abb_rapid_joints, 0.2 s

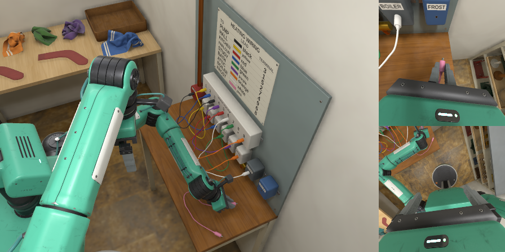R joints 160 13 -103 79 -23 107 -111, 348 5 1533, 0 0 -100, 0 -100 0, 110. L joints 81 33 -98 103 40 -70 83, 675 117 947, 62 0 -79, 0 -100 0, 13. Torso joints 689. Base. Camera 417 -467 2110, 10 66 -74, 99 -16 -1
T_ROB_R: MoveAbsJ [160.0,12.6,-103.3,79.3,-23.4,106.8,-111.2], vmax, fine, tool0;
T_ROB_R: g_MoveTo 110.0;
T_ROB_L: MoveAbsJ [80.5,33.3,-98.4,103.2,40.3,-69.8,82.6], vmax, fine, tool0;
T_ROB_L: g_MoveTo 13.5;
Set_torso [689.4];
Set_base [0.0,0.0,0.0];

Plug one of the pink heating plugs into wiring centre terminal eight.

T_ROB_R: MoveAbsJ [160.0,12.7,-103.3,79.4,-23.4,106.8,-111.2], vmax, fine, tool0;
T_ROB_L: MoveAbsJ [80.4,29.5,-96.8,97.8,40.6,-75.3,87.6], vmax, fine, tool0;
T_ROB_L: g_MoveTo 0.0;
Set_base [0.1,0.0,0.0];
